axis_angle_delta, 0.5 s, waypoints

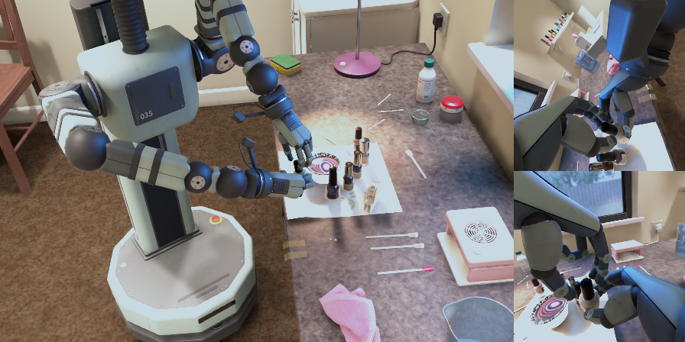R 510 175 118, -47 70 -53, 84 55 -1, 22, tips 8 19 105, 20 54 106, 8 54 106, -9 36 47. L 500 171 161, 0 10 -100, -99 -11 -1, 27, tips 13 -20 104, 20 -59 105, 5 -59 105, -9 -34 55. Camera 1313 -381 955, -67 37 -64, 53 84 -8

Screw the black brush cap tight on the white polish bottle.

right position: 0.0 0.1 0.0; rotation: 0.01 -0.11 -0.99 0.7; gripper: 0.7; thumb: 0.6 3.3 -1.2; index: -0.3 -1.7 -0.6; middle: -0.3 -1.7 -0.8; ring: 0.0 0.0 0.0
left position: 0.1 0.0 -0.3; rotation: -0.01 -0.08 1.00 8.9; gripper: 2.7; thumb: 0.0 0.0 0.0; index: 0.0 0.1 0.0; middle: 0.0 0.1 0.0; ring: 0.0 0.0 -0.1
